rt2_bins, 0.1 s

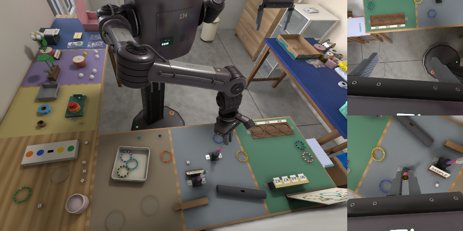R 583 34 201, 40 8 -91, 20 -98 0, 12. L 285 421 456, 41 -14 -90, -48 -88 -8, 110. Base. Camera 705 -348 794, -46 33 -82, 48 87 8

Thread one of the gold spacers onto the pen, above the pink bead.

0 128 128 127 128 128 128 254 128 128 128 128 128 128 0 128 128 128
